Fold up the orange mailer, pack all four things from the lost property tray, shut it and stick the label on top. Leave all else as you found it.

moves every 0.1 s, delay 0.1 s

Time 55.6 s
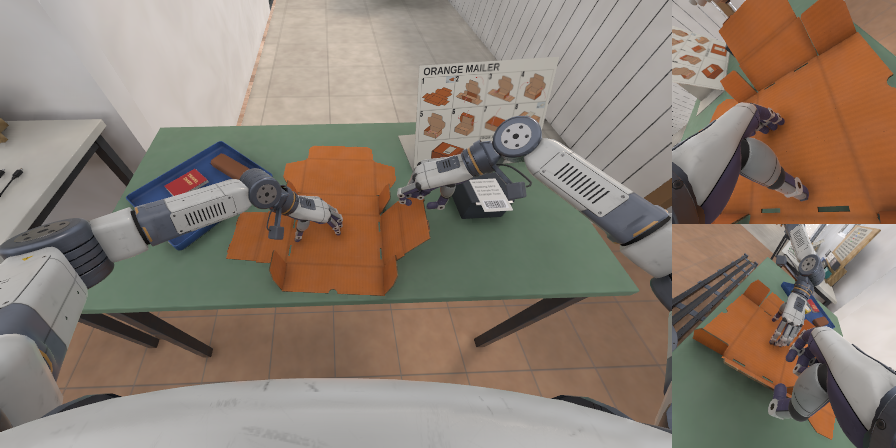C554 R547619348484599501401484504021t516522606i517572607m506544574r490541565l479539559e623582283 L489652350502600502403503478095t515508624i521398625m504399625r488398621l472399604e400589299 E500555

hold
Rr500499501
Lt501488502
R499502503
R498502503
Lt501487503
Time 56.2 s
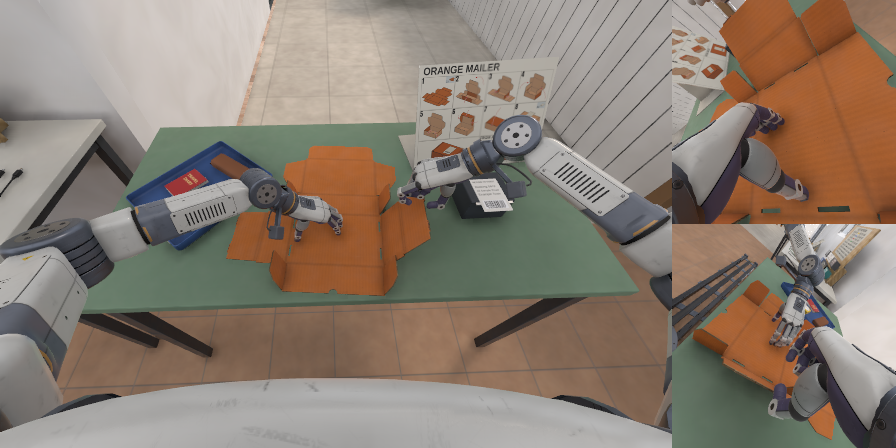C554 R546619348484599501401484505021t517522606i517572607m506544574r490540566l479539560e623582283 L489652350502600502403503478095t515509624i521398625m504399625r488398621l472399604e400589299 E500555

hold
hold
hold
R494497482505500494500 Lm501515501
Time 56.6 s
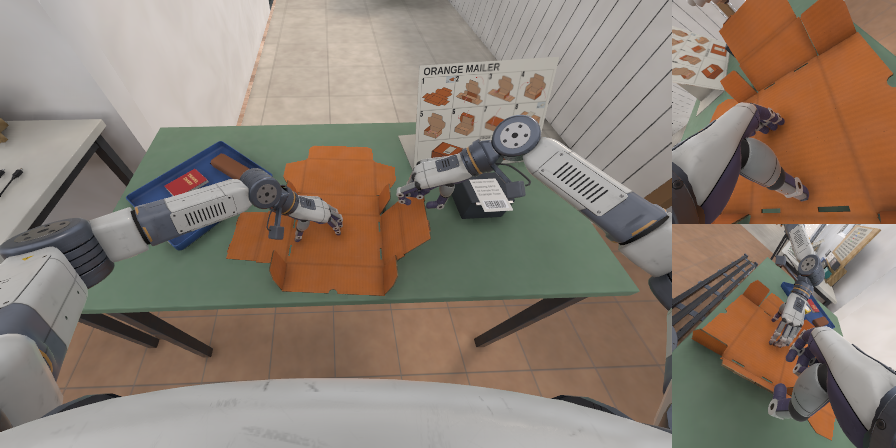C554 R546619348484599501401484505021t517522606i517572607m506544574r490540566l479539560e623582283 L489652350502600502403503478095t515508624i521398625m504399625r488398621l472399604e400589299 E500555

R489493462509500488500
R486490447511500485500
R485490446511500484500
R484494449511500485500
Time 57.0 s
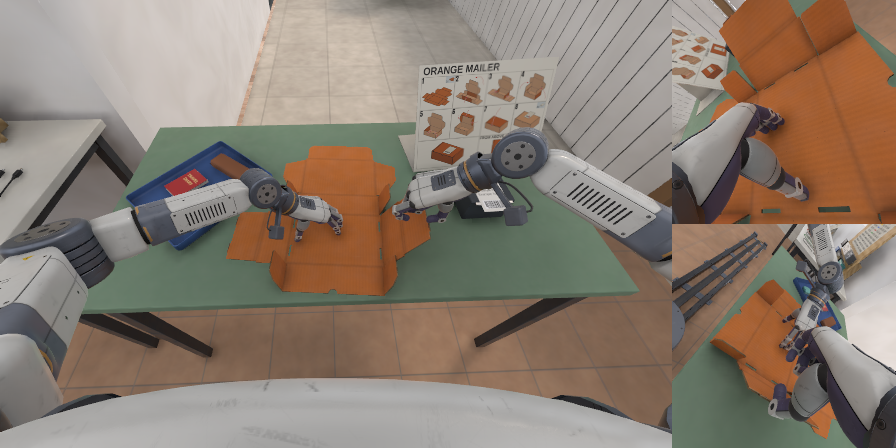C554 R543616331501599514400501504021t517522606i517572607m506544574r490540566l479539560e629577276 L489652351502600502403503478095t515508624i521398625m504399625r488398621l472399604e400589299 E500555

R484501454511499486500
R483518464510498490500
R482534477508496494500
R482546486507496497500
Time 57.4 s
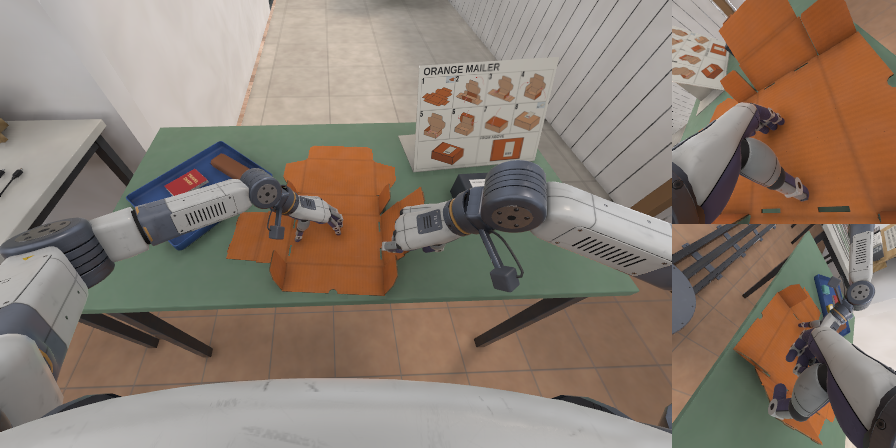C554 R537620316515595528401515502021t517522606i517572607m506544574r490540566l479539560e629579275 L489652350502600502403503478095t515508624i521398625m504399625r488398621l472399604e400589299 E500555

R483549490508496497500t500501500 Lm500515502
R489545496510499498500i500499500
R496536504511501499500i500499500 Lm500514502
R503532511509502499500t500503499i500497499m500500499r500500499l500500499
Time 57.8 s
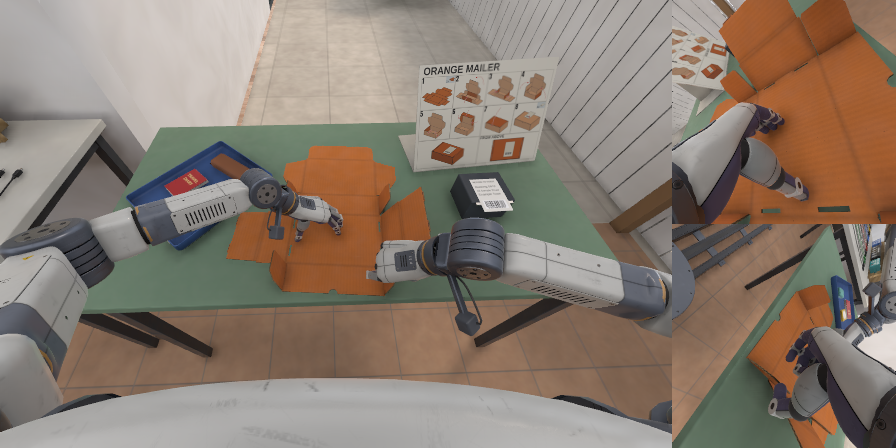C554 R533637314517590540402517503020t517523606i517571607m506544574r490540566l479539560e626588272 L489652350502600502403503478095t515508624i521398625m504399625r488398621l472399604e400589299 E500555

R504528513t501500500i500500501m499500500l500499500
R503519511t500502500i500498500m500500499l500500499
Rt500500501i500500501m500500501l501500500
hold
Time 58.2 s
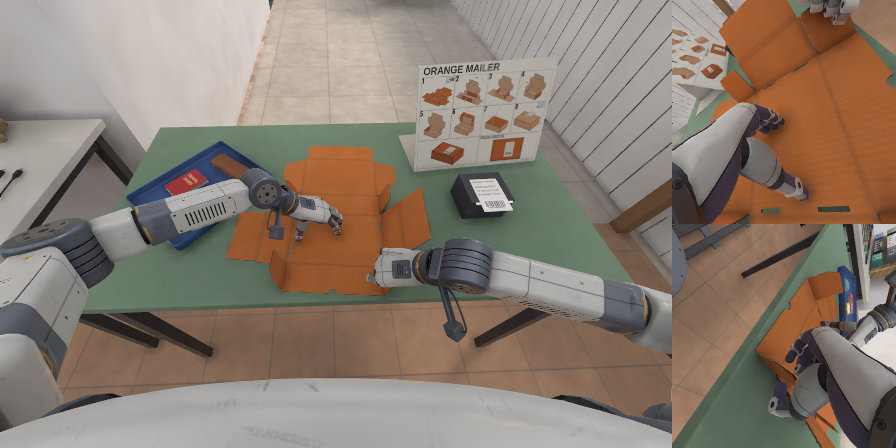C554 R534644317518588544402518504017t517524606i517569608m506544574r490540566l479539559e625591270 L489652350502600502403503478095t515508624i521398625m504399625r488398621l472399604e400589299 E500555

R500501502t501504500i501495500r500500501
Rt501505500
Ri500495500
Ri500495500
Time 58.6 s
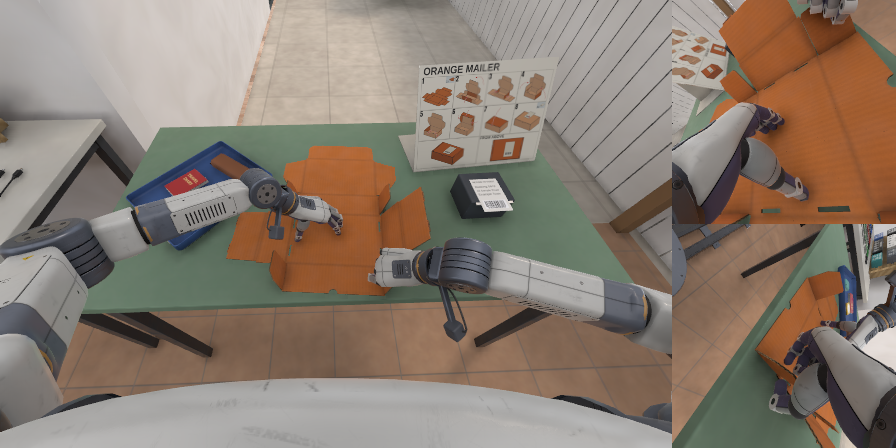C554 R534644317518588544402518504011t518528607i518565608m506544575r490540566l479539559e625591270 L489652350502600502403503478095t515508624i521398625m504399625r488398621l472399604e400589299 E500555

Rt500501500i501495500 Lt501488502
Rt500502500i501495500
Rt500503500i501495500
Rt500504500i500495500
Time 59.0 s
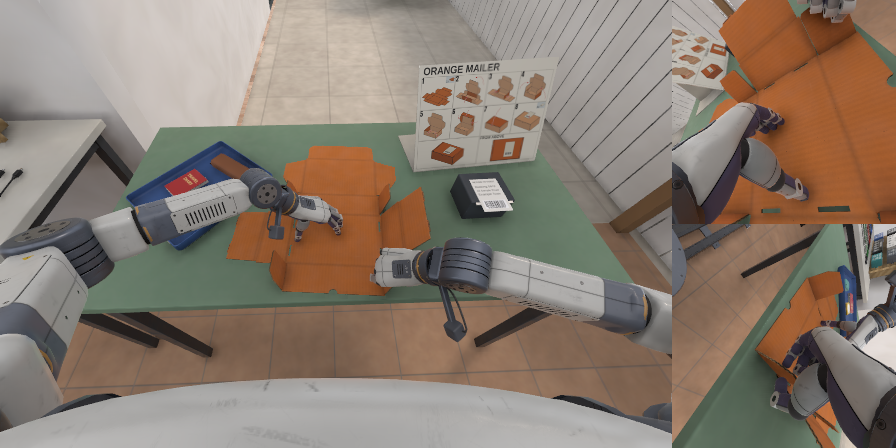C554 R534644317518588544402518504005t518531607i519559608m506544575r490540566l479539559e625591270 L489652350502600502403503478095t515508624i521398625m504398625r488398621l472399604e400589299 E500555

Rt500504500i500495500
Rt500504500i501495500 Lm501514503
Rt500503499i501495499
Rt500500498i500498498m500500499
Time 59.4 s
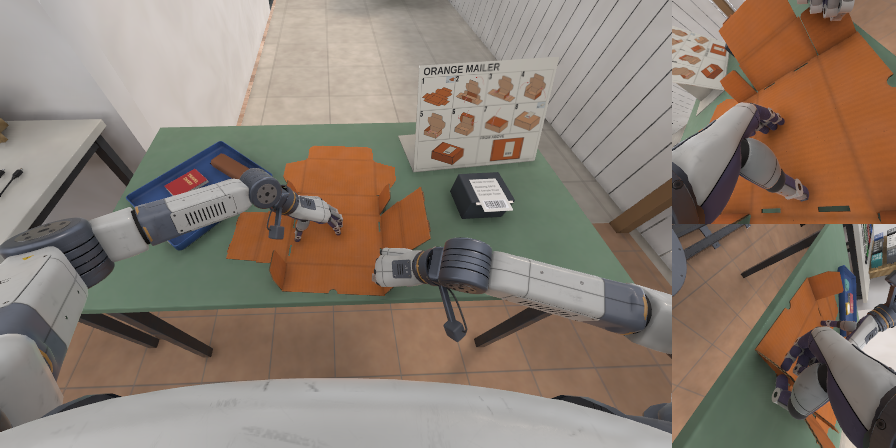C554 R534644317518588544402518504000t518534607i519554609m506544575r490540566l479539559e626591270 L489652350502600502403503478095t515508624i521398625m504398626r488398621l472399604e400589299 E500555

Rt500504496i500495496m500500497r500501498l500500499
Rt501508495i502492494r500500497l500500497
R500500504498500500500t501509496i502491495m500500497r500500497 Lm500514501
R499495511493501500500t501509496i502490495m500500497r500500497l501500497
R497491520486502500500m500500497r500500497 Lt500489502
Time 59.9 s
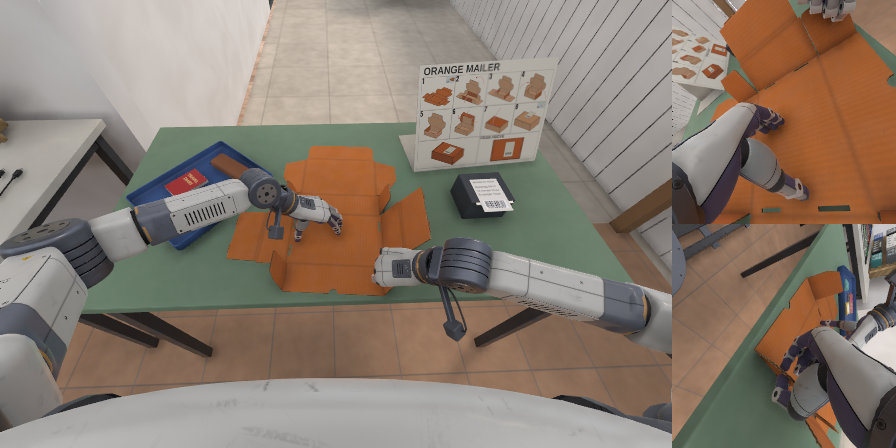C554 R534644318517589542402517504000t519535606i521554608m506544571r490540563l479539557e625590271 L489652350502600502403503478095t515508624i521398625m504398626r488398621l472399604e400589299 E500555

R495489529483503500500m500500497r500500497l501501498e486492533
R495491533482504501500m500500497r500500497l500500498
R496495536481504501500
R496500535481503501500t499508496i501493497m500500497r500501497l500500498
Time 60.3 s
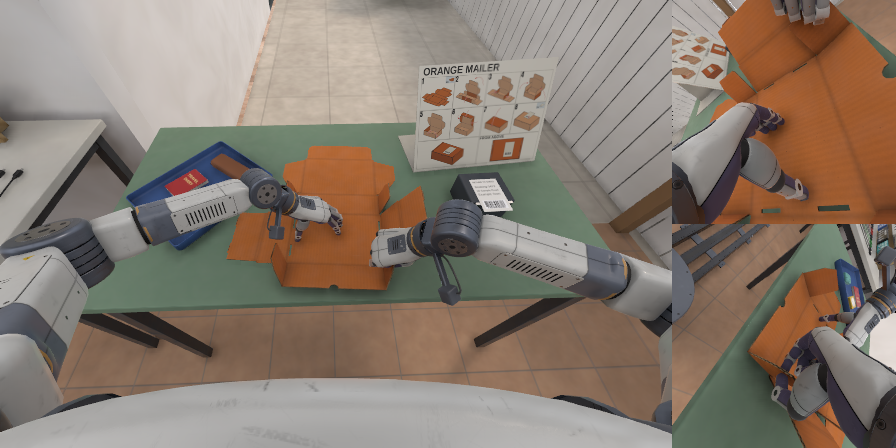C554 R532640325518596521402517504000t519536606i519551607m506544567r490540560l479540554e619588283 L489652351502600503403503477094t515508624i521398625m503399625r488398621l472399604e400589299 E500555

R497505535481503500500
R498510533481503500500m500500497l500501498 Lm502514501
R499514530483503500500
R500517526485503501500m500501498r499501499l500501499 Lt500490502m503514501
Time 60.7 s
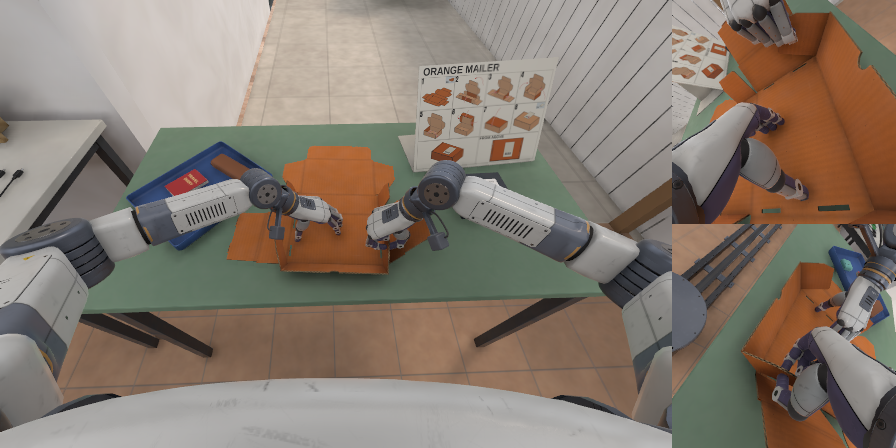C554 R531641336517598497402517504000t518535606i519550607m506544564r491541557l479540552e610589293 L489652351502600503403503477095t515508624i521398625m503398625r488398621l472399604e400589299 E500555

R501519522487503501500
R501518517489502500500 Lm503514502
R503507505498500499500t501509496i501495497r500502499l500501500
R504495492507499499500
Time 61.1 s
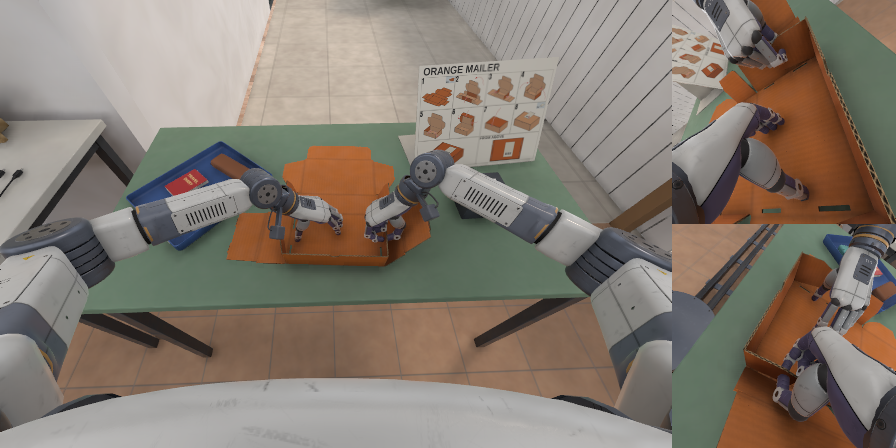C554 R531647342516597481402517504000t517535606i519550607m506545562r490542556l478541551e604591297 L489652351502600503403502477095t516508624i521398625m504399625r488398621l472399604e400589299 E500555

R506488483513498499500 Lt499490502
R506487480514498499500
R504490479514497499500
R502493480513497499500t500506497i501495497
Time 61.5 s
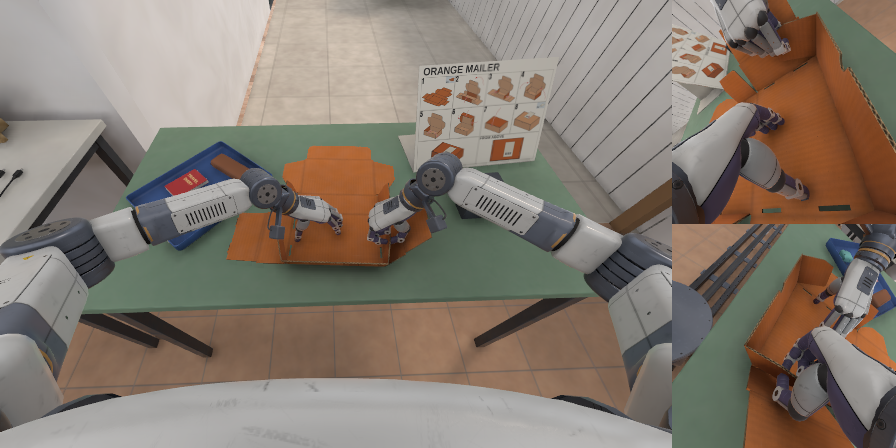C554 R533642336517599497402517504000t518536606i519552607m506545562r490543556l478542551e613589290 L488652351502600503403502477095t516508624i521398625m504399625r488398621l472399604e400589299 E500555

R501496487509498499500t500502499i501497499 Lt499491502
Rt499498500i500500499
R500500501t499496501i500502499 Lt498491502m502513502
Rt499494501i499504499
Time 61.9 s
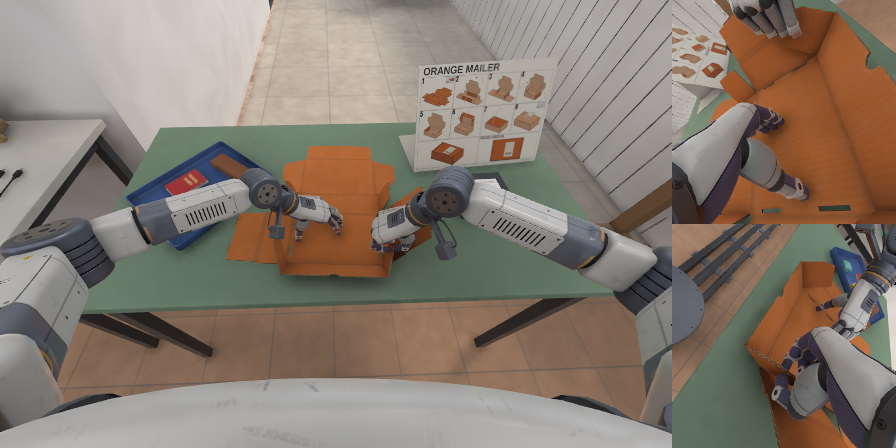C554 R533640332518598508402517504000t518535606i519553608m506545562r490543556l478542551e617588286 L488652351502600503403503477095t516508624i521398625m504399625r488398621l472399604e400589299 E500555

Rt499490499i498515500m500499505r500498504l501498502
Rt499493499m500498507l500499503
Rm500499508r500498506l500498505 Lm501513502
Rm500500506r500500504
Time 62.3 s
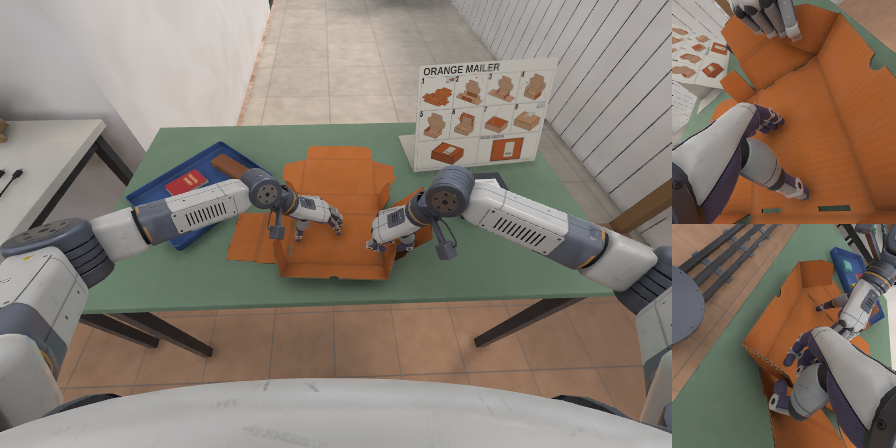C554 R533640332518598508402518504014t517526606i517567607m506543568r490541559l478541554e617588286 L489652351502600503403503477095t516508624i521398625m504399625r488398621l472399604e400589299 E500555

Rm500500504r500500504l500500502
R500500502t500499500i500501500m500500503r500500502l501500502
R498491499501500500500r500500502
R497480497t500497500i500503500r500500502
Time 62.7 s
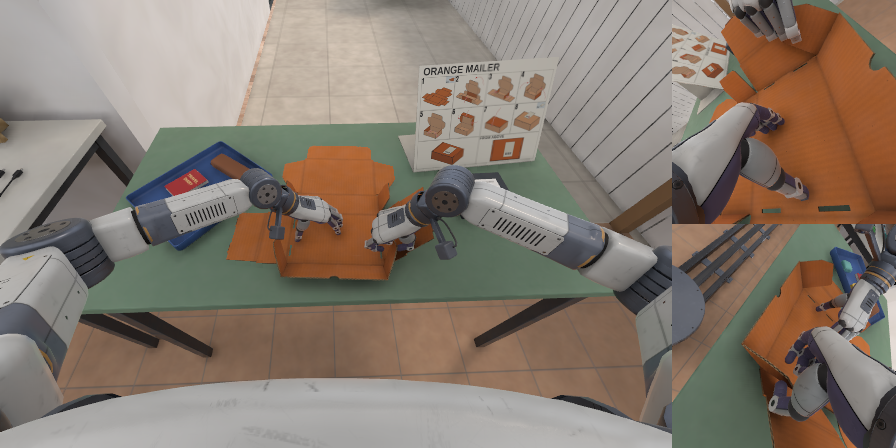C554 R533640331518598508402518504016t517525606i517569607m506543574r490541564l478540557e617588286 L489652351502600502403503477095t515508624i521398625m504399625r488398621l472399604e400589298 E500555

R496473496502500500500l500500502
R496474496
R497483498501499500500 Lt498491501
hold
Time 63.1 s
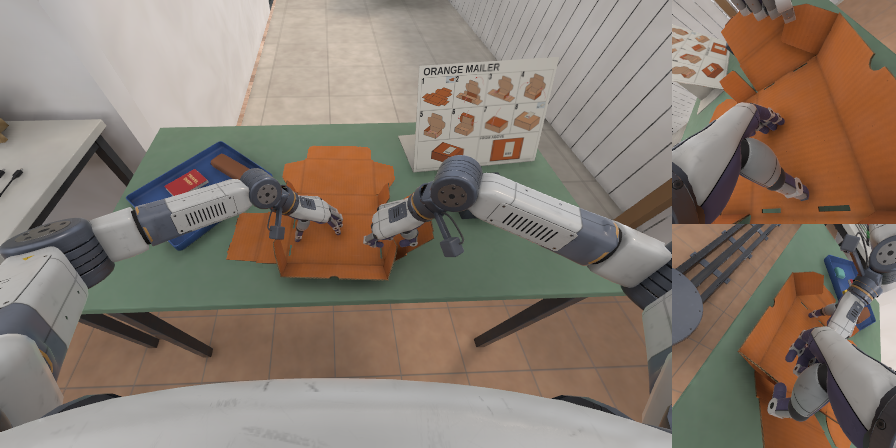C554 R532630329518598511402517504020t517522606i517571607m506543574r490541566l478539559e618585287 L489652351502600502403503477094t515508624i521398625m504399625r488398621l472399604e400589299 E500555

Lt498491502m502513503
hold
hold
R499495524499500500500e492495513
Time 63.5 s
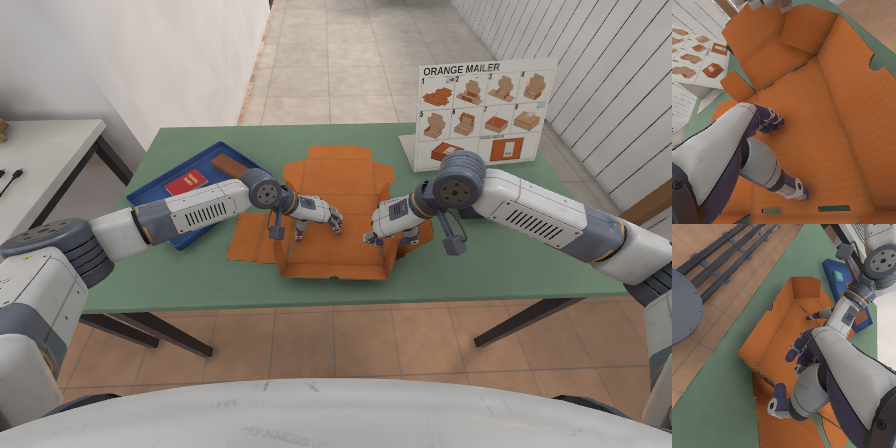C554 R532629329518598511402517504020t517522606i517571607m506543574r490541566l478539560e618584287 L489652351502600503403503477094t515508624i521398625m504399626r488398621l472399604e400589298 E500555

R499490547498500500500e483492524
R498486562497500500500 Lt498492501m502512501
R498488562496500500500
R500494560496500500500 Lm502512501
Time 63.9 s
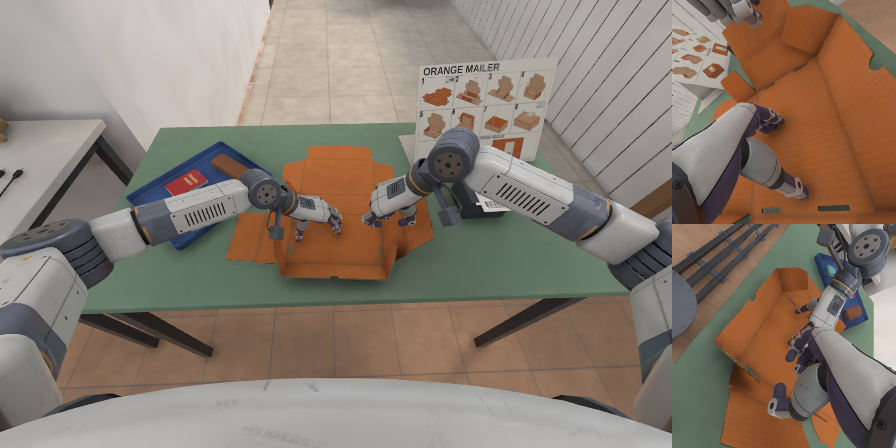C554 R531625345518598508402517503020t517522606i517571607m506543574r490541566l478539560e610582297 L489652350503600503403503477094t515508624i521398625m504399626r488398621l472399604e400589298 E500555

R502503558495500500500
R504513556494501500500
R505520556493502500500
R506524553493502500500
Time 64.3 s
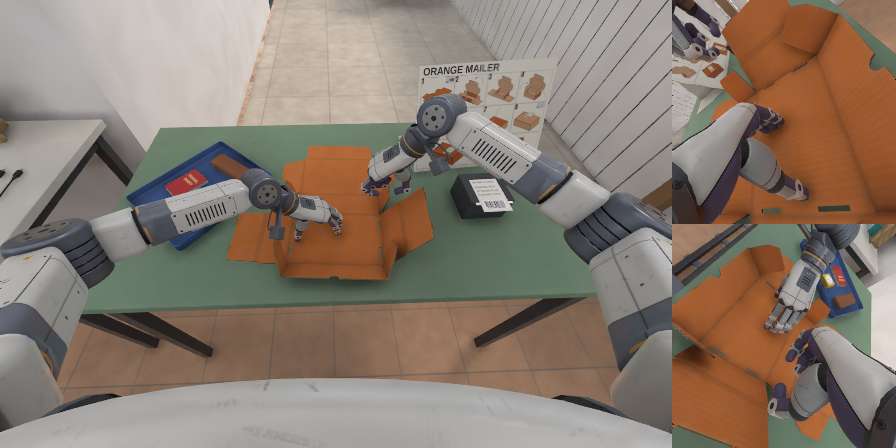C554 R532626366517598501402517502020t517522606i517571607m506543574r490541566l478539560e596581308 L489652351502600503403503477095t515508624i521398625m504399625r488398621l472399604e400589299 E500555

R506524548494501500500 Lt497492502
R506526535496501500500
R505528520t500501500i500499500
R506531508499500499500t500502500i500498499m500500499 Lt497492501
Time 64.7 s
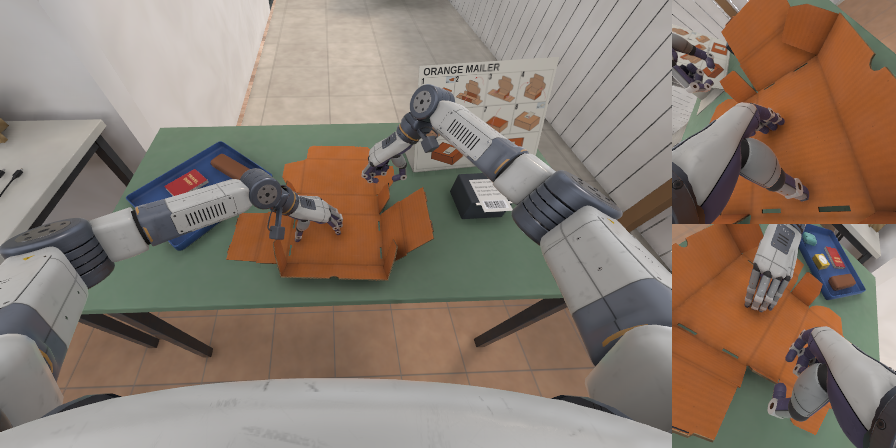C554 R534635381516598493401517503020t517522606i517571607m506543574r490541566l478539560e581580314 L489652350502600502403503477095t515508624i521398625m504399625r488398621l472399604e400589298 E500555

R506531502t500501500i500499500m500501500 Lm502511502
R504524501t500502500i500498500m500500499
Rt500500501i500500501m500500501
hold
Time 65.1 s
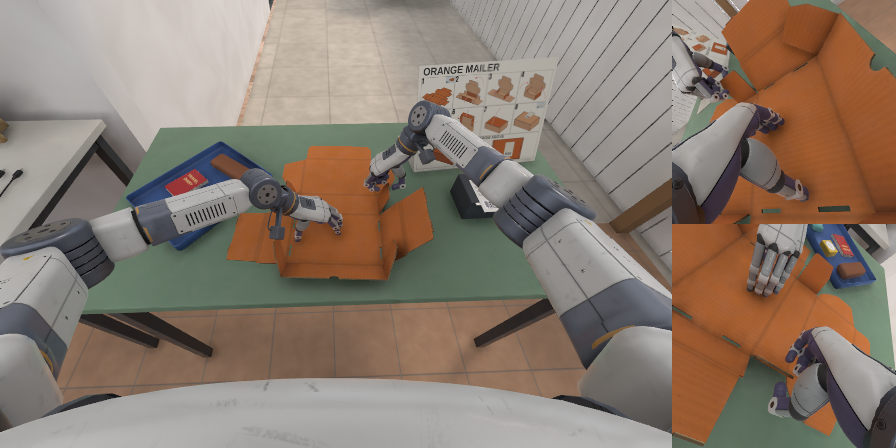C554 R536644382517598492402517502018t517524606i517570607m506544574r490541566l478539560e579583314 L489652351502600502403503477095t515509624i521398625m504399625r488398621l472399604e400589298 E500555

Rt500503500i500497500
Rt500505500i500495500 Lt497493501
Ri500495500
Rt500503500i500495500
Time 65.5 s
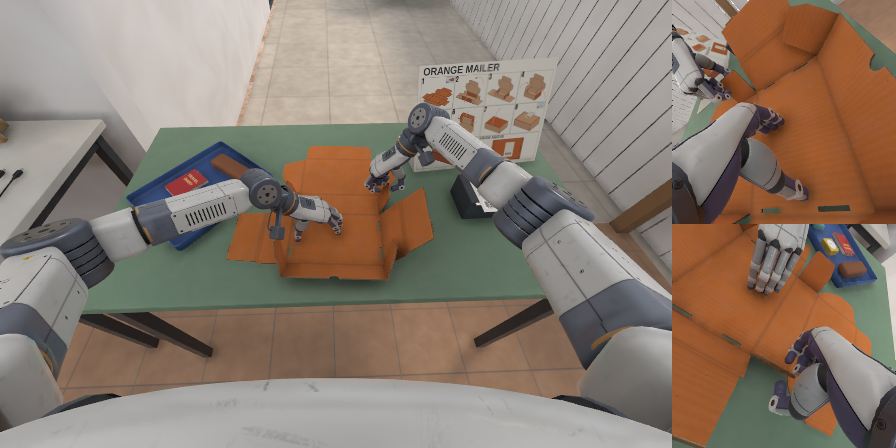C554 R536644382517598493402517502012t517527607i517566608m506544575r490541566l478539560e579583314 L489652351502600502403503477095t515509624i521398625m504399625r488398621l472399604e400589298 E500555

Ri500495500 Lt497493501
Rt500502500i501495500 Lt497494501
Rt500502500i500495500 Lm503511502
Rt500503500i500495500
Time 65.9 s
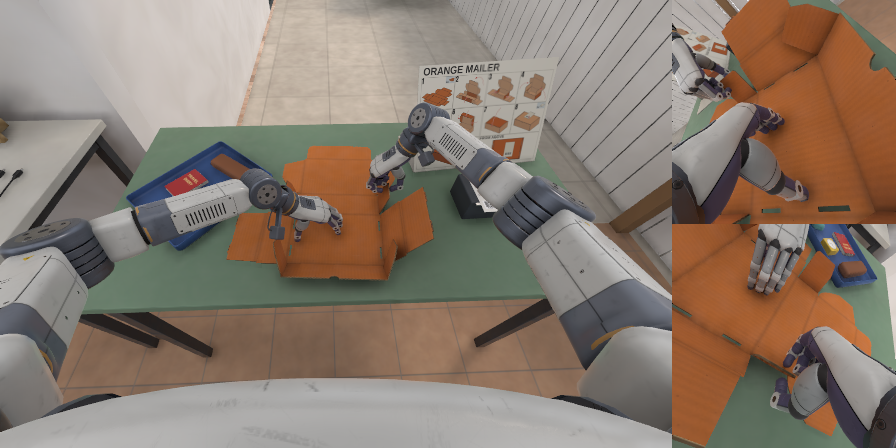C554 R536644382517598493402518502006t517530607i518560608m506544575r490541566l478539560e579583314 L489652351502600502403503477095t515509624i521398625m504399625r488398621l472399604e400589298 E500555

Rt500504500i500495500 Lt497495501
Rt500504500i501495500
Rt500504500i501495500 Lm502510502
Rt500501500i500498500
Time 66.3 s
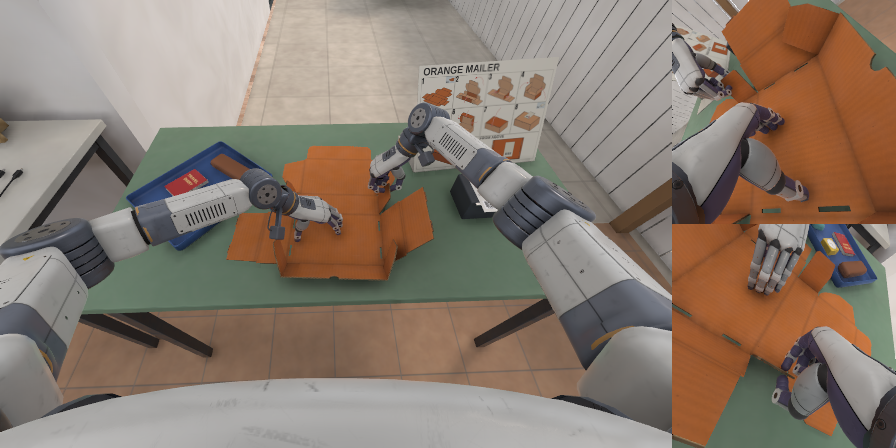C554 R536645382517598493402518502000t517535607i519555609m506544575r490541566l478539560e579583314 L489652351502600502403503477095t515509624i521398625m504399625r488398621l472399604e400589298 E500555

Rt501502497i501496497m500500499
R500502502500500500500t501506495i501493495m500500497r500500497l501500498
R499502501t501510494i502490493
R498497495505499500500m500500497r500500497l501500497
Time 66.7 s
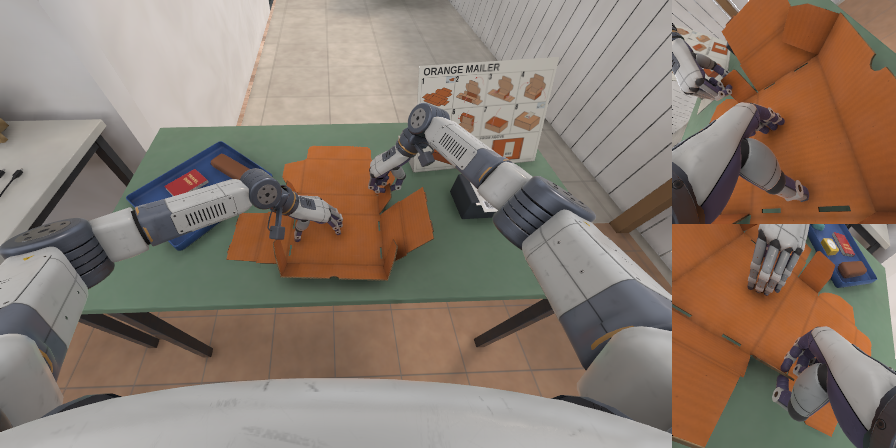C554 R536645382517598493402517502000t518535606i519554608m507544572r490541564l479539558e579583314 L489652351502600502403503477095t515509624i521398625m504399625r488398621l472399604e400589298 E500555

R496491487510499499500t501511495i502489494m500500497r500500497e538505484
R495489478514498499500m500500497l500500498e548505478
R493491473515497500500m500500497r500500497l500500498
R493495471516497500500m500500497l500500498 Lt497494501
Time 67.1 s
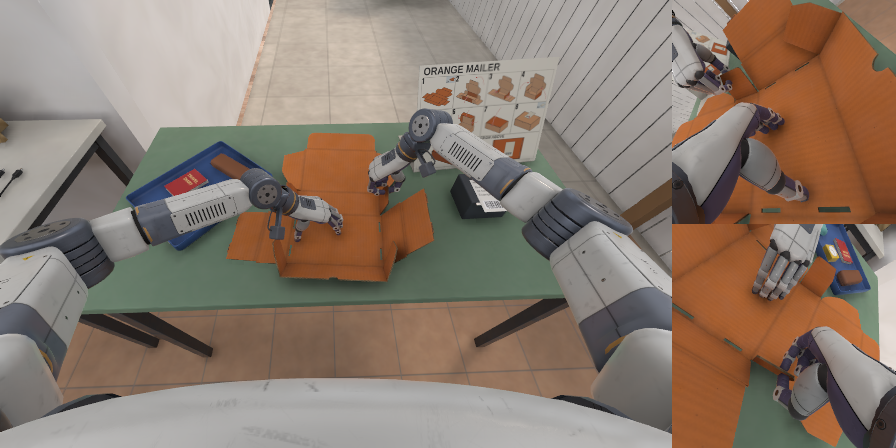C554 R534641377518598507402518503000t517537606i520553608m507544569r490541561l479540555e590584309 L489652350502600502403503477095t514509623i521398625m506399625r488398621l472399604e400589298 E500555

R492499471516497500500i501490493m500500497r500501497l500501498
R493504470516497499500 Lm499509502
R494509470515497499500t502509495m500500497r500501498l500501498
R496515472514497499500 Lt499494501m498509502
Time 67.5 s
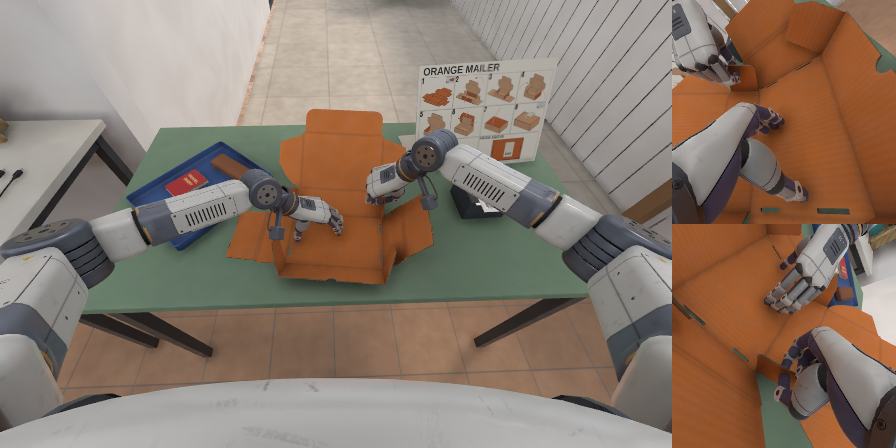C554 R532640366518593532402517504000t517537605i520552608m507544565r490542558l478541553e606588297 L489652350502600502403503478096t514509623i521398625m507399625r488398621l472399604e400589299 E500555

R497519476513497499500m500501498r499501498l500501498
R499522480511497499500 Lm498509502
R499523484509497499500 Lt500494501m498509501
R500519490506498499500 Lm497509501
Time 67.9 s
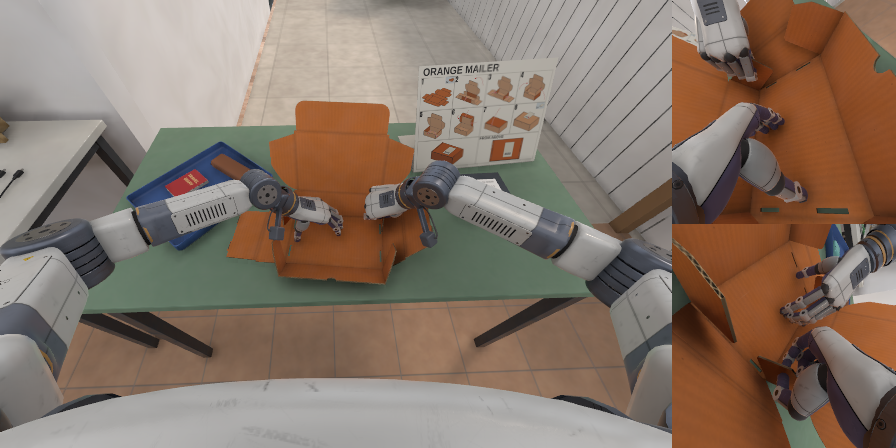C554 R531644358516587547401517503000t518536605i520551606m507545563r490542556l478542551e612592290 L489652350502600502403503478096t513509623i521398625m505399625r488398621l472399604e400589299 E500555

R500514497 Lm498509502
Lt502494501m498509502
hold
R500507503499500500500
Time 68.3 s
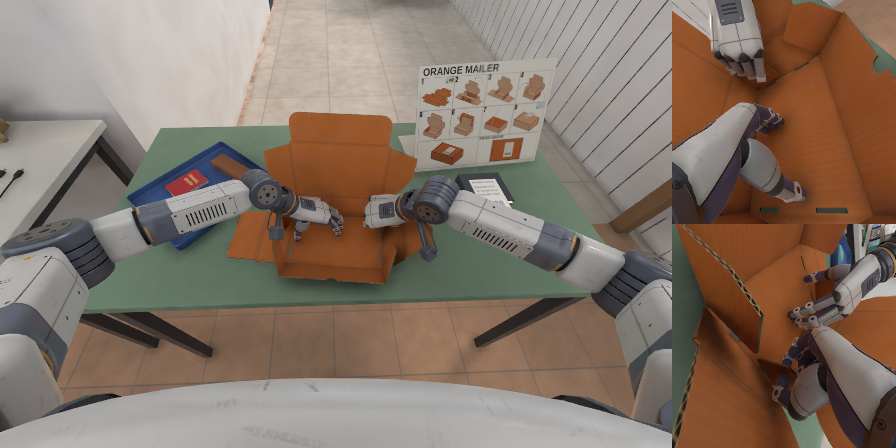C554 R531646357516585550402517503000t518536605i520551607m507545562r490542556l478542551e612593288 L489652350502600502402502478095t513508623i521398625m505398625r488398621l472399604e400589299 E500555

R501507503 Lt503495501
Lm498510502
R500508502t501513493i501489493r500501500 Lt503496501
R499509499t501515492i502487492 Lt504496501
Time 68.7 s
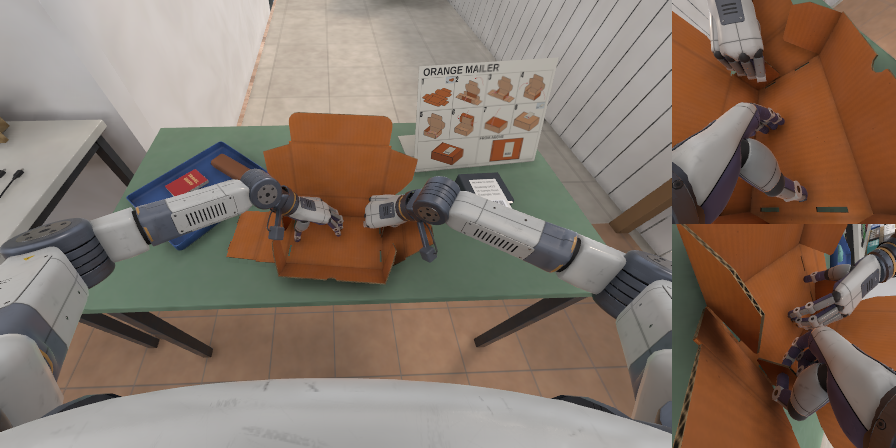C554 R531646357516585551401517503000t519536605i520551607m507545562r490542556l478542551e613593288 L489652350502600502402502479095t513508623i521398625m505398625r488398621l472399604e400589299 E500555

R499509497 Lm497510503
R499508498t501516491i502487491
Rt502516491 Lt504495502
hold
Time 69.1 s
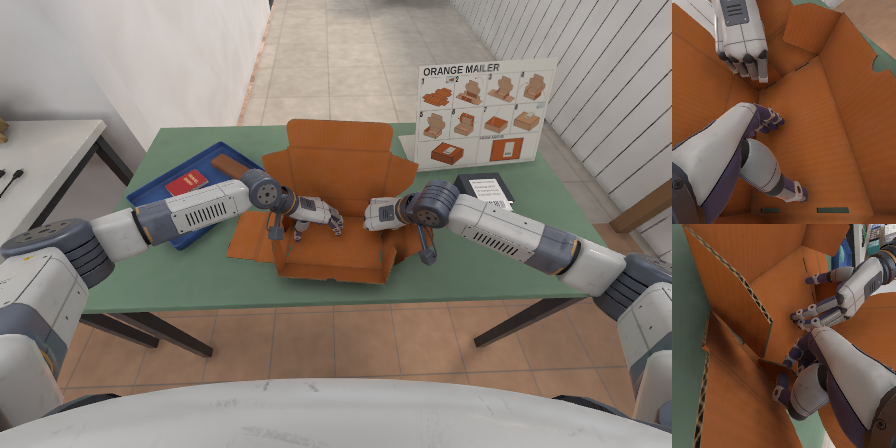C554 R531647355516585551401517503000t518536606i519551608m507545562r490543556l478542551e613593287 L489652350503600502402503479095t514509623i521398625m505399625r488398621l472399604e400589299 E500555

Lt505495501
L494517500t505495501
L494507500m497508502
L494494500e496491503
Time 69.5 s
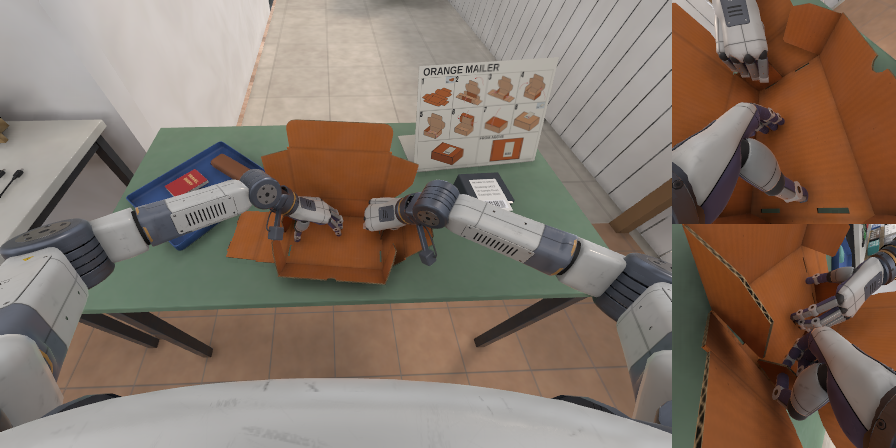C554 R531647355516585551401517503000t519536606i519551608m507545562r490543556l478542551e613593287 L489652350503600502402503479094t515508624i521398625m504398626r488398621l472399604e400589298 E500555

L495482500497497502500t504496501e493486504
R500505501 L496471500498495501500t500502500i500499500m499504501r500499500l500499499
L496469497497491499500t498504500m501493499
L494472495496486498500t497504500m502492498
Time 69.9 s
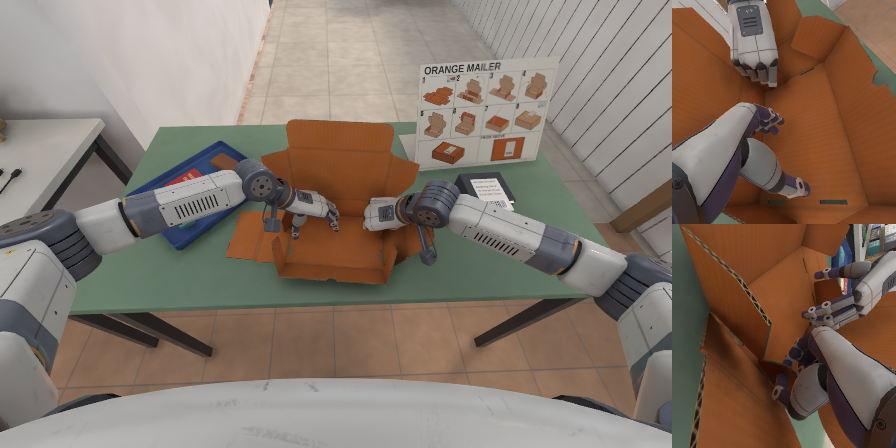C554 R531647354516585550401517503000t519536606i519551608m507545562r490543556l478542551e613593286 L487643348501600499404501473092t517507624i521397625m502404627r488397621l472400605e396584298 E500555

L492475494494482496500t498503499i500498500m502492498r500498500l500497498
L491476494494481495500t499503499i500498499m501494499r500497500l500495498
L491478493494481495500i500498499
L492477493494481495500r500498500
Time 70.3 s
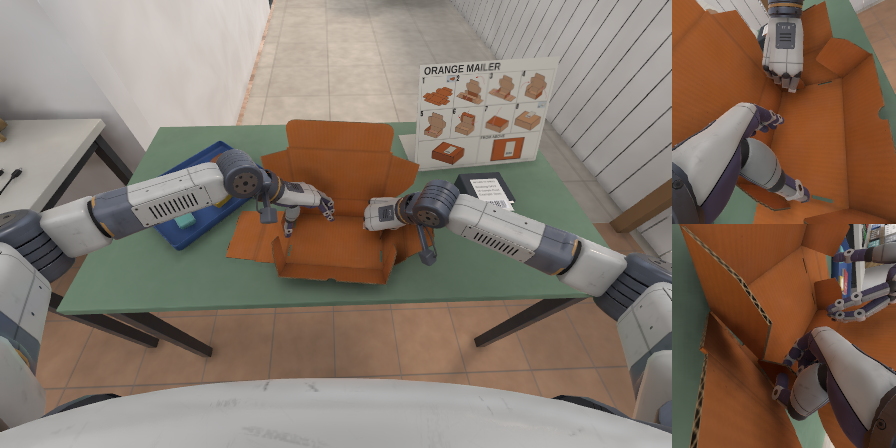C554 R531647354516585550401517503000t519536606i519551608m507545562r490543556l478542551e613593286 L484634346507600494412504453096t515511623i521398625m504395626r488394621l472398603e391581295 E500555

L491478493493480496500t500502499i500495498m500498499r500498500l500497499
L491478493493480496500t500503499i500493498m500497499r500497499l500497498
L491483495493480496500r500498499
L491490498493481496500t500499500i501497499m500501500r500501500l499500500
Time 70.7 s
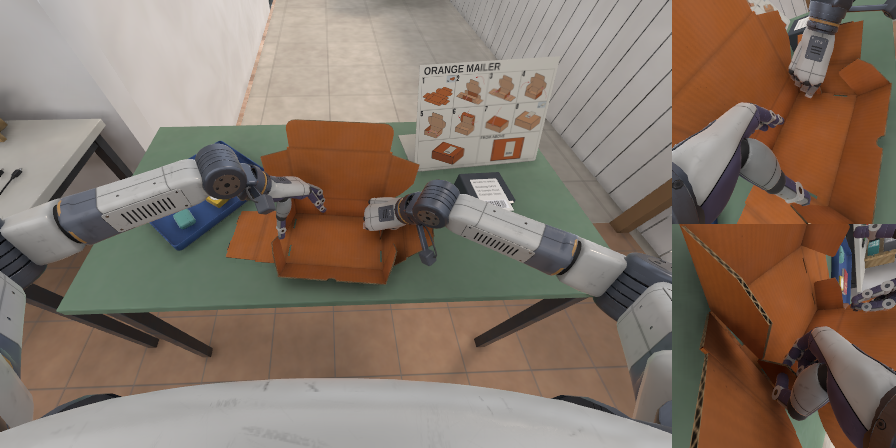C554 R531647355516585550401517503000t519536606i519551608m507545562r490543556l478542551e613593286 L481625342516598488429503429096t515514622i521395624m504392625r487391621l473396602e384578290 E500555

L491496501492481496500t500501499i501496498m500498499r500499499l500498499
L491499502491482496500i500496498r500498499l499494496
L491500503491482496500t500504498i500495497m500497498r500497499
Rt501516491i503487490 L491501503491482496500t500499500i500498499m500501500r500501501l500499500
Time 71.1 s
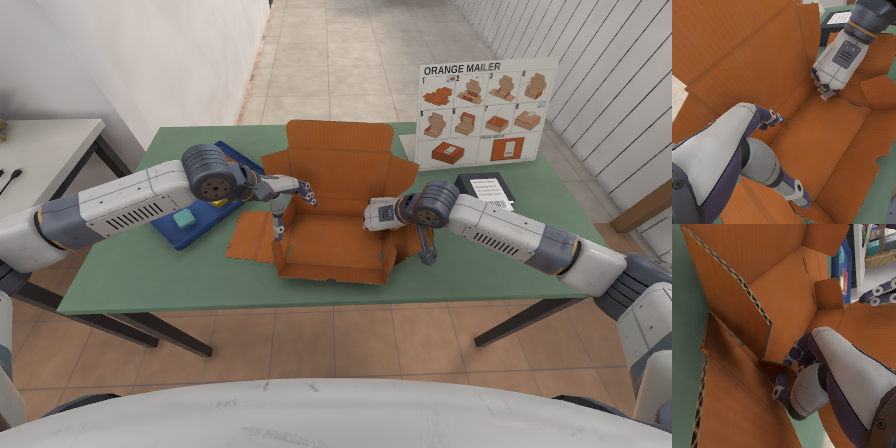C554 R530647354516585550401517503000t519536606i519551608m507545562r490543556l478542551e613593286 L478623342526595483449498414096t515516621i521394624m504390624r487390620l472393601e382579286 E500555

L490501503491481497500t500502499i500493497m500498499r500498499l500497498e495497495
L490501502491481497500t500500501i500497499m500501501r500501500l499500500
L490500502491481497500t500504498i500493496m500496498r500496498l500497497
L491501502491482496500t499500500i500498499m500501500r500501500l500501500
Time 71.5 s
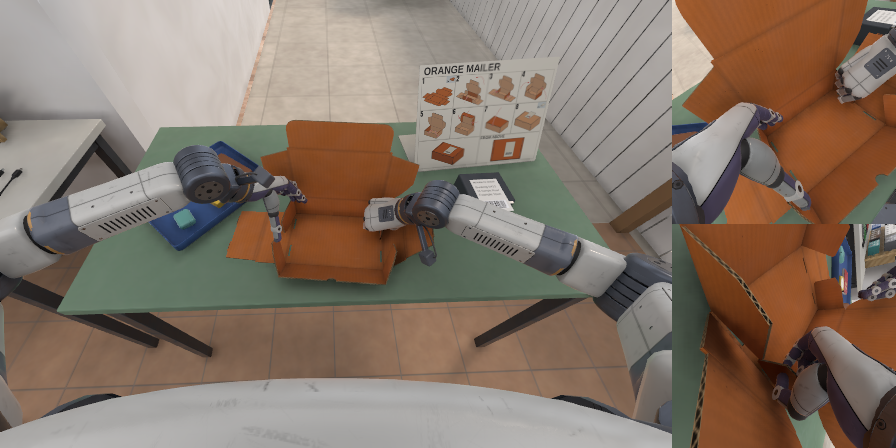C554 R531647354516585550401517503000t519536606i519551607m507545562r490543556l478542551e613593286 L474623343535592479472489405096t515517621i521392623m504389623r487389619l472392600e380578284 E500555

L491501502491482496500t500504498i500492496m500496498r500496498l500496497
L491501502491482497500t500499500i500496498m500501501r500501500l500500501
L491502502492482497500t500503497i501491495m500496498r500496498l500497498
L492506502493484497500l500498498
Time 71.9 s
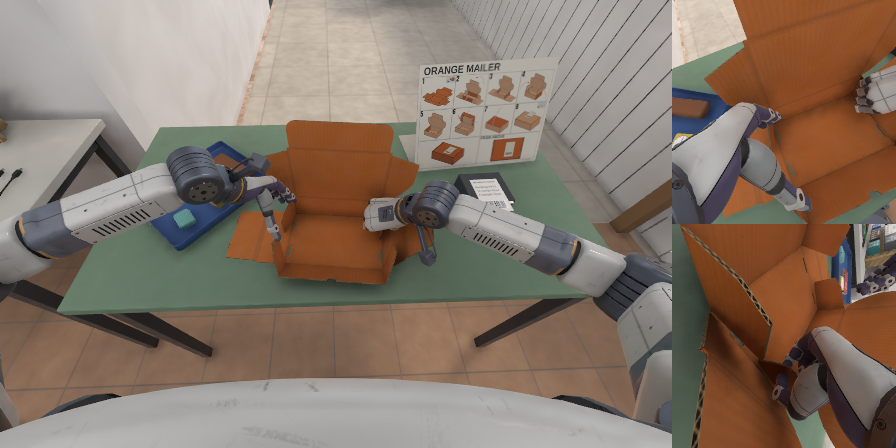C554 R531647354516585550401517503000t519536606i519551607m507545562r490543556l478542551e613593286 L471623343544587479495479402096t515518620i521390622m504388622r487387618l472390598e379579282 E500555

L495514501495490498500
L498522501i500495497
L503523501t500501500i500496497
L508519501i500496497
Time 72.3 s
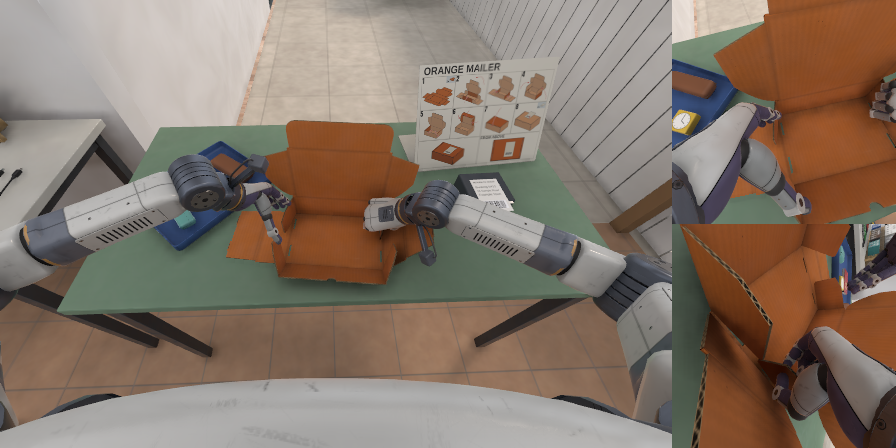C554 R531647354516585550401517503000t519536606i519551607m507545562r490543556l478542551e613593286 L470629343548585479503475403096t515521618i521387621m504385621r487384617l471388596e379582281 E500555

L512512500i500496497
L515510499i500496497
L514510499i500496497
L510511500
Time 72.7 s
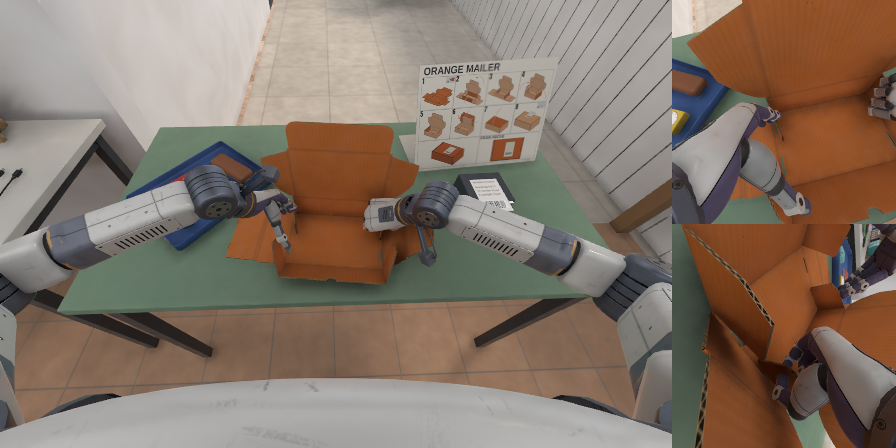C554 R530647354516585550401517503000t519536606i519551607m507545562r490543556l478542551e613593286 L475633343548585479503475403096t515521618i521387621m503385620r487384617l471388596e383585283 E500555

L505511500
L502513500i500496497
L501511500i499495496m502500500
L500507501499500500500i498495495
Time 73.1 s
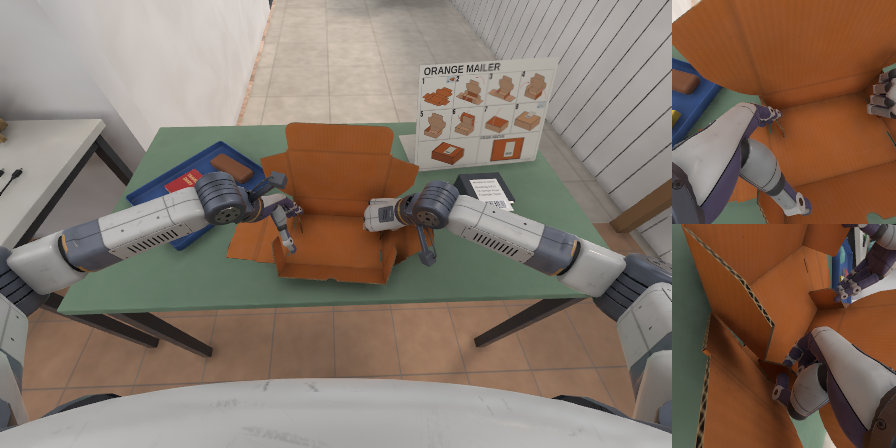C554 R531647355516585550402517503000t519536606i519551607m507545562r490543556l478542551e613593286 L476637343548586480503475403096t515521618i524385620m502385620r487384617l471388596e384587283 E500555

Li497495494
Li496495494m503499500
L500502501i496497496m504499500
Rt500510495i502491494m500500501 L500503501i495498498
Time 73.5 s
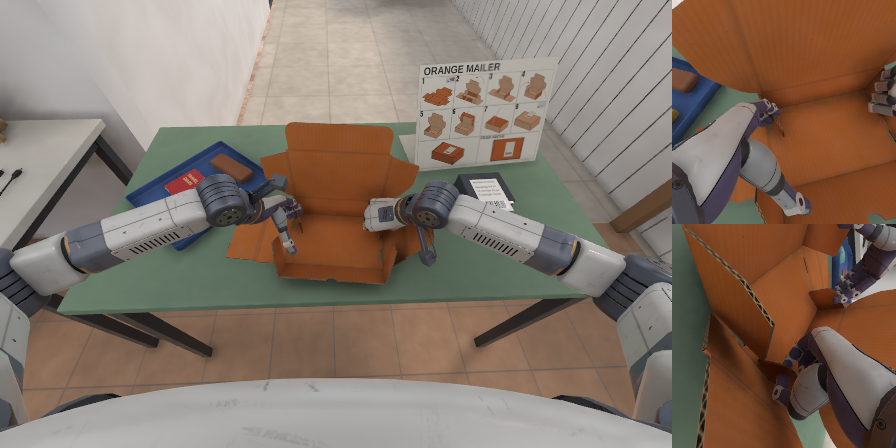C554 R531647355516585550401517503000t519536606i519551607m507545562r490543556l478542551e613593286 L477637343547586480503475403096t515521618i524382616m502385620r487384617l471388596e384587283 E500555

Rt500502499i500498499 L500505501i494500500
R500499500t500498500i500502500 L499507501i494501501m505500500
R499485497t500496501i499504500 L499506501i493501501m505499500
R498471494t500499500i500501500 Li493501501
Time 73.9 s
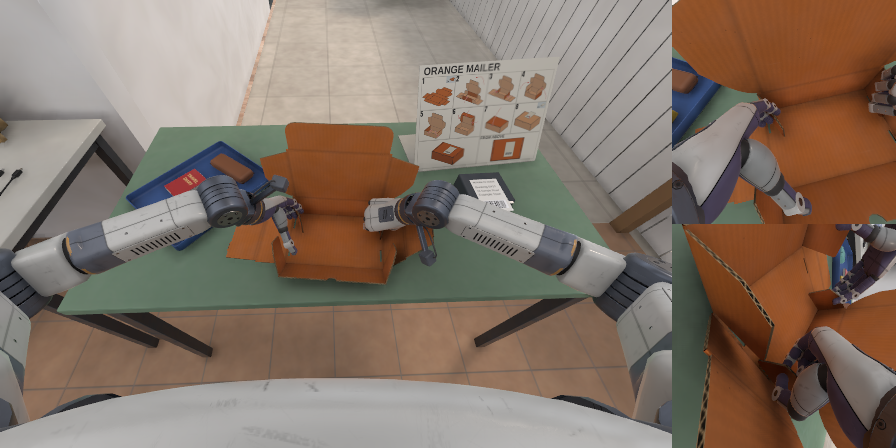C554 R530646354516585550402517503000t519534606i519553608m507545563r490543556l478542551e613593286 L477638343547586480503476403096t515521618i524383616m503386620r487384617l471388596e384588283 E500555

R497462493t500498500i500502500m500500499 Li492501501m505498500
R497465489498500500500t499491500i498513500m500498503r500500503l500499501 Li492502502
R499472481493502500500t499489500i498516500m500499506r500499504l501498505 Li491503502m506497500
R501481471489503500500t499496500i499510500m500501507r500496505l500499504 Li491504502
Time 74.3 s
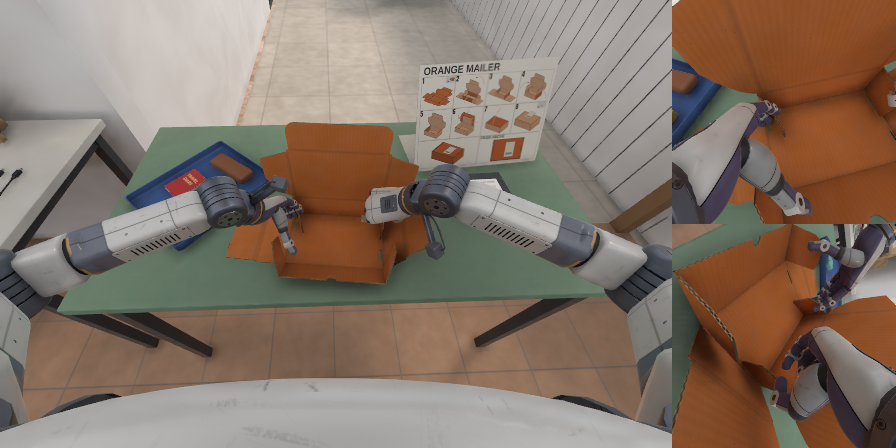C554 R530632349516587547402517503013t518526606i518565608m507544566r490543559l478540553e616588287 L477638343547586481503477403096t515521618i524382617m503386621r487384617l471388596e384588283 E500555

R503490461484504501500t499497500i499506500m500500506r500498505l500499503e508490497 Li490505502
R503495456482505501500t499497500i499504500m500500505r500501504l501498503e509491495 Li490506502m507496499
R504497455480506501500m500499504r500501503l501499503 Li489507502
R504503461483505501500t500499500i500501500r500500502 Li489508502
